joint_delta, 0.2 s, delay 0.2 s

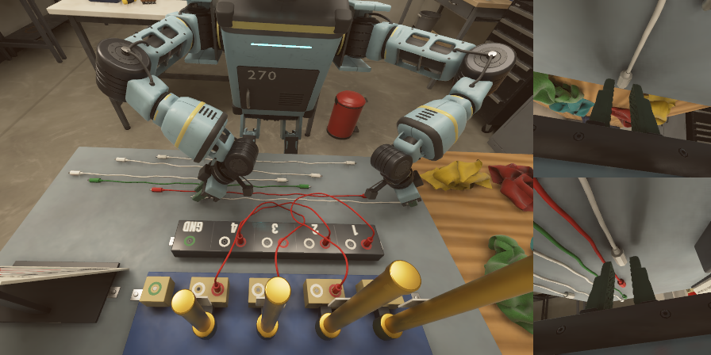R joints 119 20 -121 99 -97 99 -11, 463 -222 27, -2 -63 -77, 100 -1 -1, 20. L joints 122 48 -127 107 -112 96 -26, 455 409 29, -2 65 -76, -100 -2 1, 20. Torso joints 438. Base. Camera 869 -48 593, -64 3 -76, -1 100 5

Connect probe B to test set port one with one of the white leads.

R485498493492488489502500 L482496497489489487505499
